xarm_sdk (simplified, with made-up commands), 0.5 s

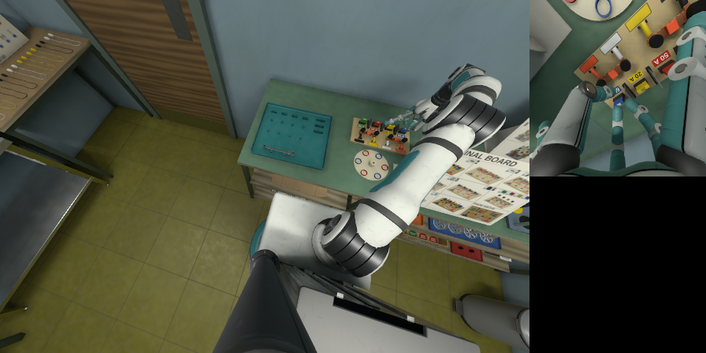R 699 -309 120, -4 1 -100, 100 -6 -4, 24, tips 0 -19 146, 112 -36 130, 12 16 147, -13 17 147, -113 -37 129. Base. Camera -3 201 818, 35 10 -93, 28 -96 0
arm.set_servo_cartesian([698.9, -309.2, 119.6, -177.5, -0.5, 86.4])
arm.set_gripper_position(128)
arm.move_thumb(0.0, -18.8, 146.4)
arm.move_index(111.6, -36.3, 130.4)
arm.move_middle(11.8, 15.9, 146.8)
arm.move_ring(-12.5, 16.9, 147.2)
arm.move_little(-112.8, -36.6, 128.7)
base.move(0.0, 0.0, 0.0)

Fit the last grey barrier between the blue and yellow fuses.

arm.set_servo_cartesian([689.2, -308.4, 134.4, -178.0, -0.5, 86.4])
arm.move_thumb(0.0, -20.8, 146.3)
arm.move_index(112.8, -36.4, 129.2)
arm.move_middle(12.6, 17.3, 146.7)
arm.move_ring(-12.2, 17.0, 146.7)
arm.move_little(-112.3, -36.5, 129.6)
base.move(0.0, 0.1, 0.0)
